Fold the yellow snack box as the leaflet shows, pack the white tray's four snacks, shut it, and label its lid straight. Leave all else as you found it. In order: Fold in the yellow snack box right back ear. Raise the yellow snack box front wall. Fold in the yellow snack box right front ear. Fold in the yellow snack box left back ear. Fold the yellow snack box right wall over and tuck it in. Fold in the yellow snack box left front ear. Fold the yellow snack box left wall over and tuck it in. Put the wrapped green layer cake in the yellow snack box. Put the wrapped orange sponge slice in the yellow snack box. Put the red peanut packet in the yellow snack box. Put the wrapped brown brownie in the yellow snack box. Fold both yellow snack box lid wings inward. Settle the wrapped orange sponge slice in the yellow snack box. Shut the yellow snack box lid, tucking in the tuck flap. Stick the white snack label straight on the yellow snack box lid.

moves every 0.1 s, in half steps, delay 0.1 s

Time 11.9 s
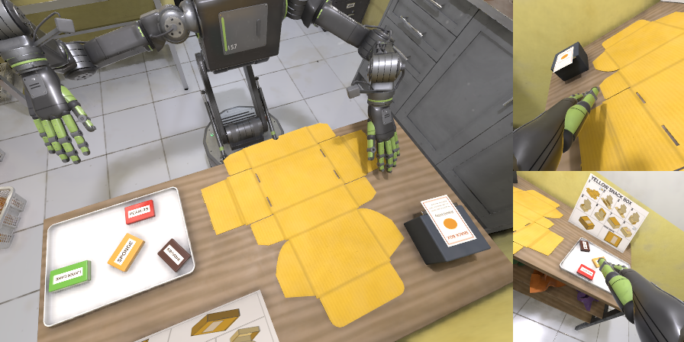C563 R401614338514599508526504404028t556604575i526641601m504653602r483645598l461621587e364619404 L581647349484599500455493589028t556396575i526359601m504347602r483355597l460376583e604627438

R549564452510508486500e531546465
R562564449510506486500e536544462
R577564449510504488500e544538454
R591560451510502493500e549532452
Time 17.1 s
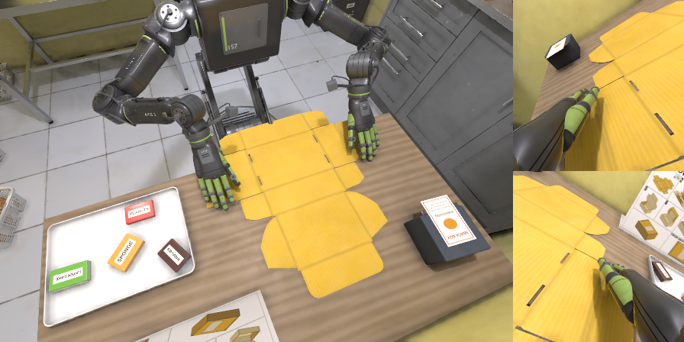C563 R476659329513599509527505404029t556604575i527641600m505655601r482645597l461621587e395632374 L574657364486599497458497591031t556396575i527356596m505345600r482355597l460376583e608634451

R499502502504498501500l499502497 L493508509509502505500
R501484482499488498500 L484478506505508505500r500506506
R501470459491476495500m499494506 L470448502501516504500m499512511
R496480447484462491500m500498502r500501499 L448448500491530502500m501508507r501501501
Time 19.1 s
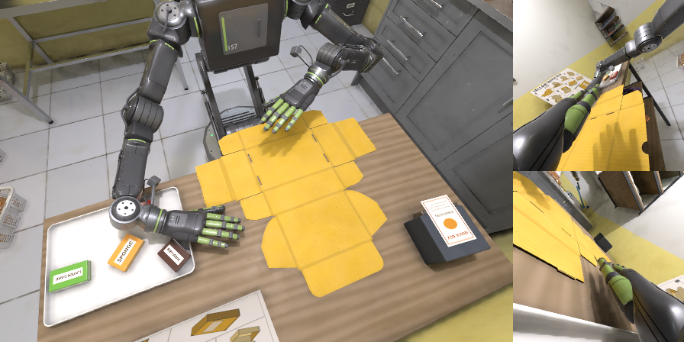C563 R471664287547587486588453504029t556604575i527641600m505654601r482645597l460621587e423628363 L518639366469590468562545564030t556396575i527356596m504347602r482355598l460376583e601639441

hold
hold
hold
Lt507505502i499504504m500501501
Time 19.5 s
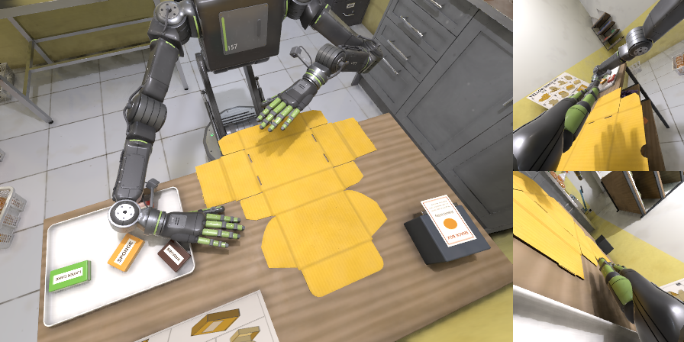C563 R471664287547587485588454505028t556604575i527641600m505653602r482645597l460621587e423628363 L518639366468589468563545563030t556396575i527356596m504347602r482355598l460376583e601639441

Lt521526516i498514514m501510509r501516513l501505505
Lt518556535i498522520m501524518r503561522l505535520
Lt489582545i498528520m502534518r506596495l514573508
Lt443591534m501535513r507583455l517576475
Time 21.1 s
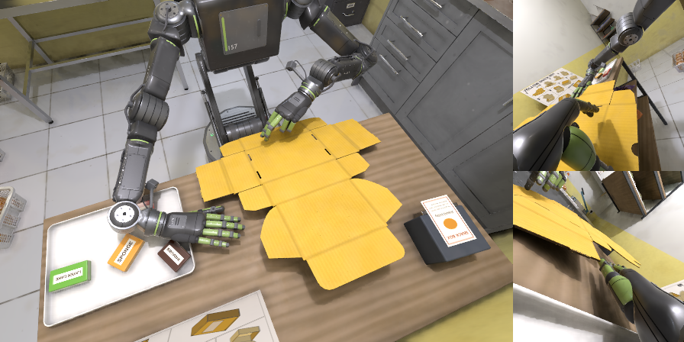C563 R474664287547587486588454506028t556604575i527641600m505653602r482645597l460621587e427625362 L516652366469590468563545564096t515512623i524394624m506394625r490460566l479461560e600646445

R588496504 Lt501500500
R592498507
R593498510
R590496511498500499500
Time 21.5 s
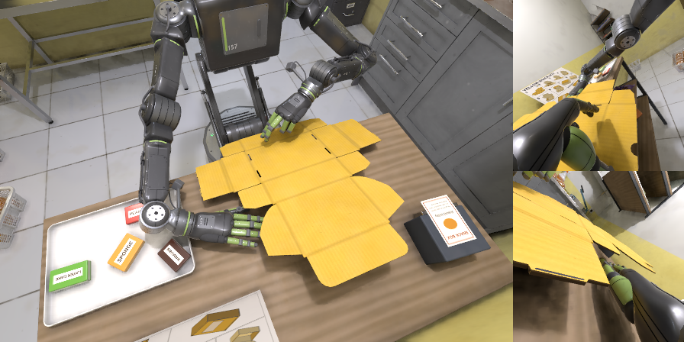C563 R491664287547587487588454506028t556604575i527641600m505653602r482645597l460621587e434626361 L517653366469590468563545564096t516512623i524394624m506394625r490460566l479461560e600646445

R566496502488500499500
R540496492476500497500 Lt500500499
R517496490469500498500
R506496493468500497500 Lt499500499
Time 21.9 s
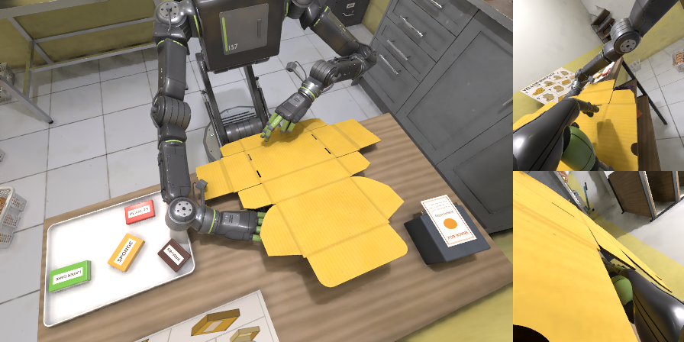C563 R504664286547584474588455513028t556604575i527641600m505653602r482645597l460621587e439631363 L517652366468589468563545564096t516512622i524394624m506394625r490460566l479461560e600646445

R501496498478500498500 L499484502t502497501
L500464500t502495502
L496448491496504499500t501495502
L490440476490510497500t499500501
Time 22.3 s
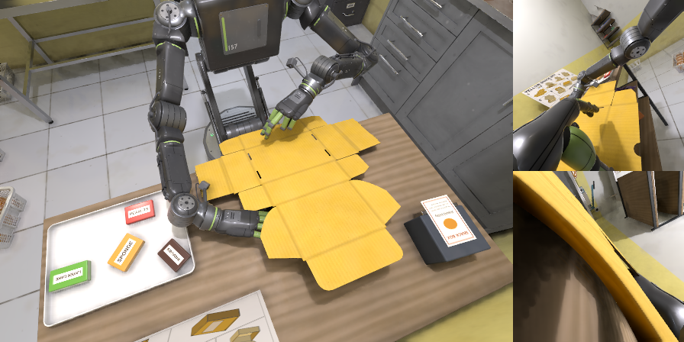C563 R504664285548581466588456517028t556604575i527641600m505653602r482645597l460621587e435635364 L517648366468589468563545564096t517509623i524394624m506394625r490460566l479461560e600644444

L479454448481522493500t498503500
L469478418472536488500t498504499
L465492405467544484500
L465494405465544486500
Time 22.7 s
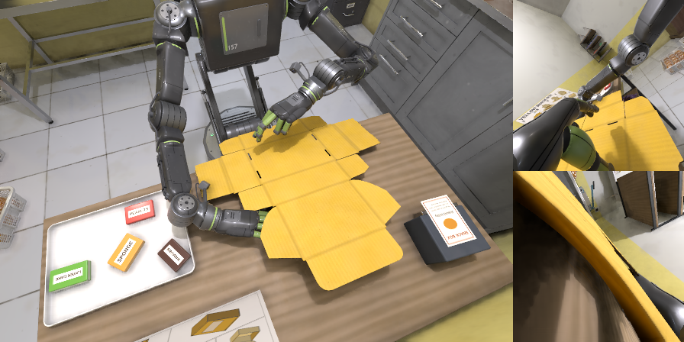C563 R504664285548581466588455517028t556604575i527641600m505653602r482645597l460621587e435635364 L511640352467586461577548542096t515512623i524394624m506394625r490460566l479461560e595640432

L473510432472532490500
L485526467481516493500
L496536491489506495500
L500540500492502498500
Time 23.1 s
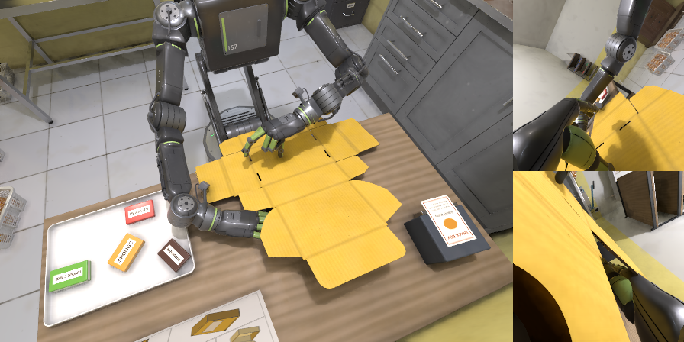C563 R504664285548581466588455517028t556604575i527641600m505653602r482645597l460621587e435635364 L506643339465581452586547517096t516514622i524394624m506394625r490460566l479461560e584641422

L502540501t499497501
Rm499501499
Lt503497501
Lt505497502
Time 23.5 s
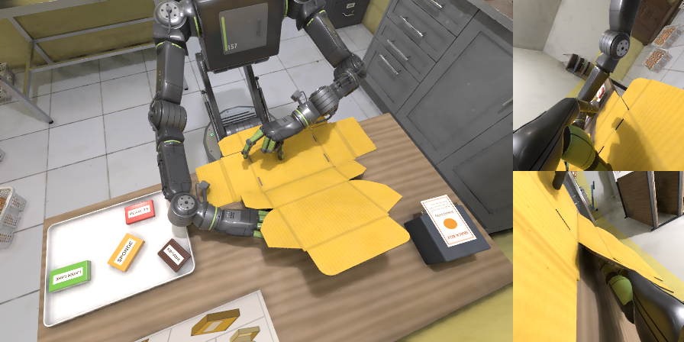C563 R504664285548581466588455517028t556604575i527641600m504653602r482645597l460621587e436634364 L506645339467581451587546516096t512514622i524394624m506394625r490460566l479461560e584642422

R499494502498498499500m500501498 Lt505497502
R502478499485488494500 Lt506496502
R508456494469476485500
R509440498457470484500 Lt506495501
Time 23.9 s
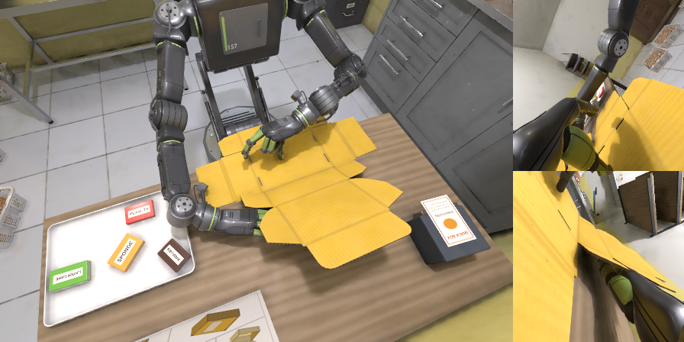C563 R505659284555574461583454531028t556604575i527641600m505653602r482645597l460621587e439631363 L506645339468581450588545517096t513514622i524394624m506394625r490460566l479461560e584642422

R507434506452470484500 Lt507495501
R504436509451472488500m500501499
R501436511449474490500 Lt507496502
R495440517450480492500e463514498
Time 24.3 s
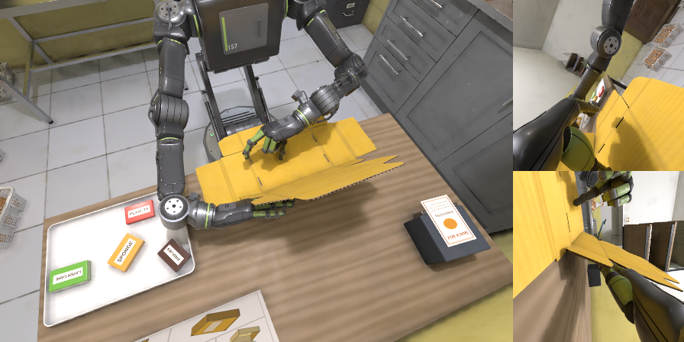C563 R507646285569554452571462560029t556603575i527641600m504654601r482645597l460621587e440627362 L507645339468581450588545517096t513511623i524394624m506394625r490460566l479461560e584641422

R490448526454484493500t499501499i500502497 Lt508497501
R487458538455488491500i500503496 Lt508497501
R484462548452492484500 Lt509497501
R479466560449494481500i500503495
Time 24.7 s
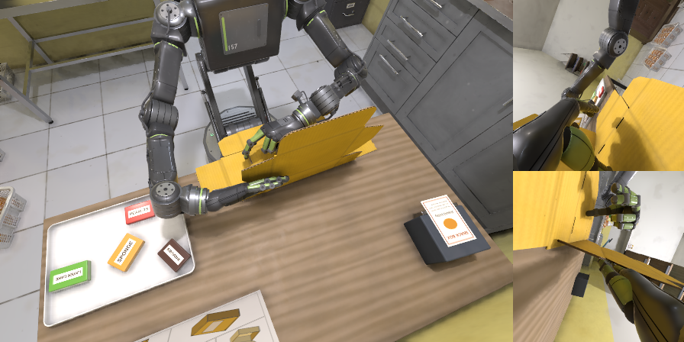C563 R505634290577530444562484577029t556604575i527641600m504654601r482645597l460622587e430634363 L506645339468581450588545516096t513512623i524394624m506394625r490460566l479461560e584642422

R477472568447494483500i500503494m500500501 Lt509497502
R478480562454494485500i500503495
R488492536476496491500t500502497i500502496m500499501 Lt510497501
R501504502502498499500i500501497m500500499
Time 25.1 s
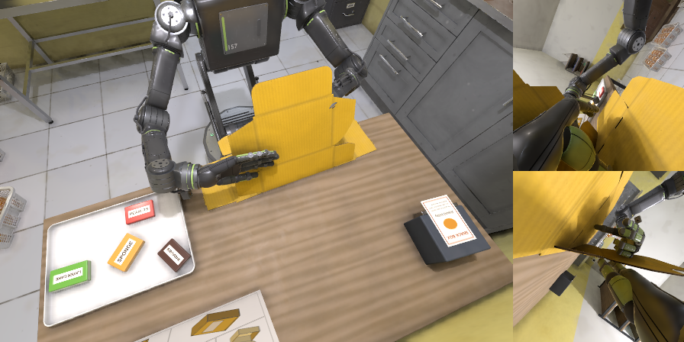C563 R501628303580500440560506580030t555603576i526642598m504654602r482645597l460622587e418649372 L506644339468581450588545516096t513512623i524394624m506394625r490460566l479461560e584641422

R513518470530498504500t501502497i500501498m500501499 Lt511497501
R520528450546500507500t502501497i501501498m500500499 Lt512497501
R525534441552502508500t502500498i501502498m500499501
R522536444552504508500t501501498i502502498
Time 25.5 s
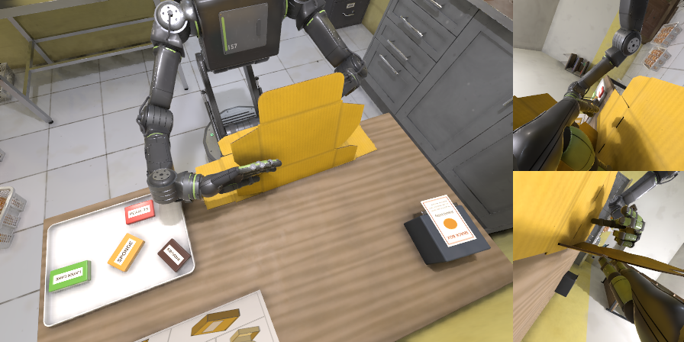C563 R503632295580515442560489579028t556605573i526643596m504654602r482645597l460622587e422645369 L506645339468580450588545516096t514512623i524394624m506394625r490460566l479461560e584641422

R516540457550508508500t501499501i502501499
R511546468550514506500t499499502 Lt510498501
R507550475549518503500t500499502i501500501
R505552481548518505500t499500501 Lt509498500
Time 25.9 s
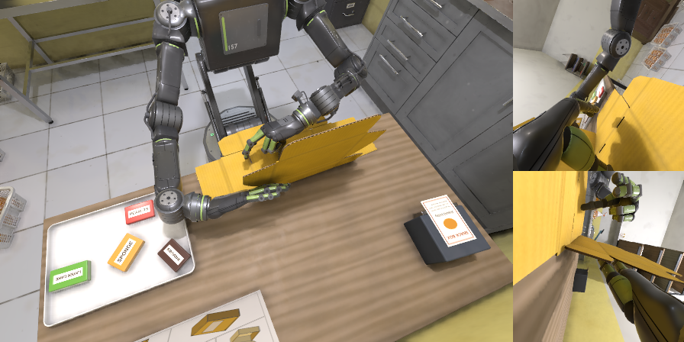C563 R506644286574541447567460563029t556604574i527644595m504653602r482645597l460622587e434636364 L506645339468580450588545516096t514512623i524394624m506394625r490460566l479461560e584642422

R504552487548518507500i500499502 Lt508498500
R500548492545520509500t500500501i500500501 Lt507498500
R498548499545520511500t501499500i500500501e486512504 Lt506498501
R497538503537518508500 Lt506498501
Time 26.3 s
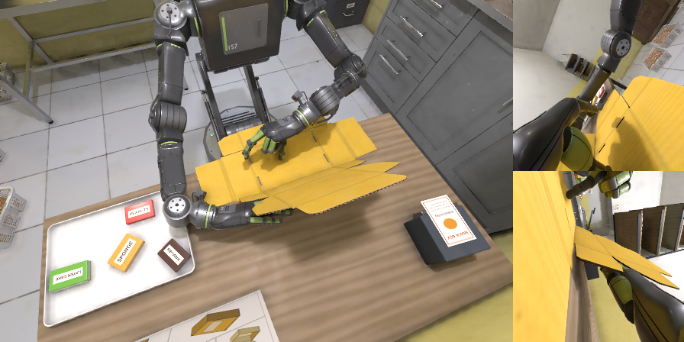C563 R506655284565560454576448539030t557604574i527644596m504653602r482645597l460622587e436636364 L506645339468580450588545516096t514511623i524394624m506394625r490460566l479461560e584642422

R498520501519510505500t499500500i499499501l500502497 Lt503497501
Lt505496501
R502498501500500500500
Rt498501500 Lt506495501
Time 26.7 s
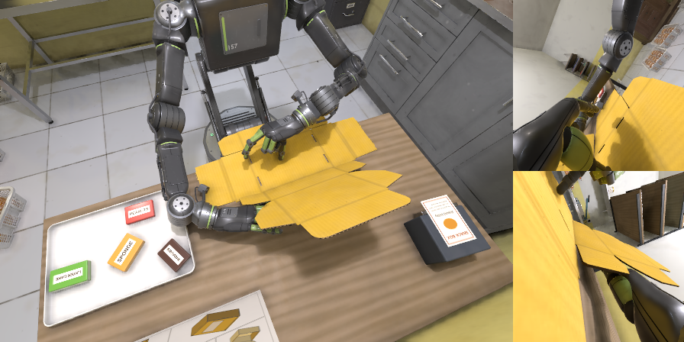C563 R506659285560568459580446527030t556603574i527643597m504653602r482645597l461622587e434638365 L506645339468581450588545516096t512512622i524394624m506394625r490460566l479461560e584642422

Rt501500500 Lt506495501
Rt501500500 Lt507496501
Rt501500500
Rt499500500 Lt506498500
Rt500499500 Lt506499500
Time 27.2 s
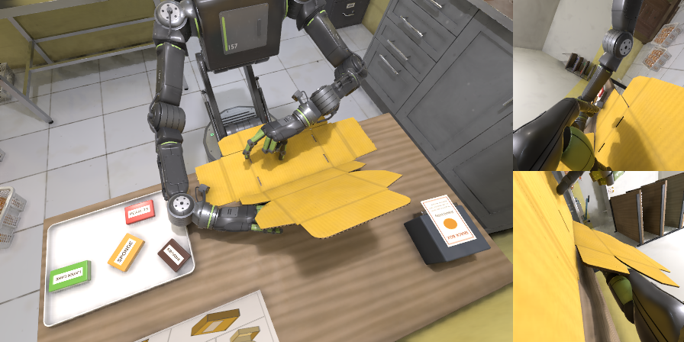C563 R506659285561568459580446527030t557604574i527643597m504653602r482645597l461622587e434638365 L507645339468581450588545517096t513510623i524394624m506394625r490460566l479461560e584642422

Rt499500500 Lt506498500
hold
Lt506497501
hold
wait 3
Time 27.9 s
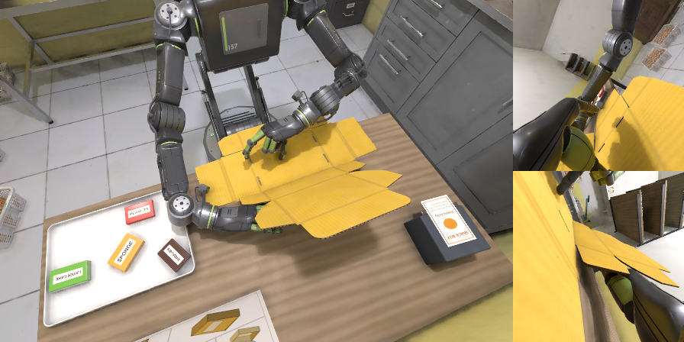C563 R506659285560568459580446527030t555604574i527643597m504653602r482645597l461622586e434638365 L507645339468581450588545516096t513510622i524394624m506394625r490460566l479461560e584642422

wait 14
Rl500501499
hold
Rl499501498
Rl499502497
hold
Rl500501498
hold
R494498500502500501500
R465494507513498506500 L497520497504502507500
R430490513524496511500 L497520497506502508500
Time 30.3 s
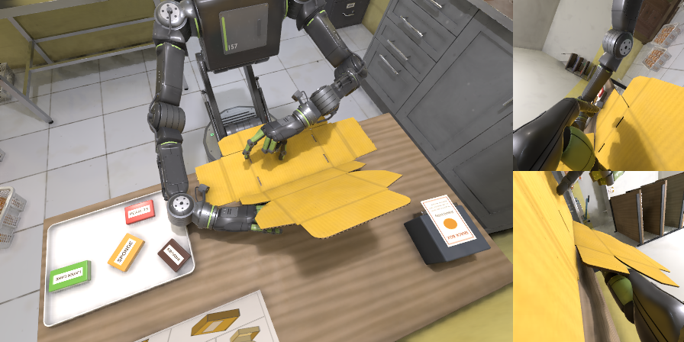C563 R506659285560568459580446527030t555604574i527643597m504653602r482645597l461621587e434638365 L507645339468581450588545516096t513510622i524394624m506394625r490460566l479461560e584642422

R410488518531496515500 L497522495508500508500
R409488520533496516500t501500500 L497522495508500508500
R412486519533496516500 L497522495507502510500
R412488519533494516500t500501500 L499522496509502511500
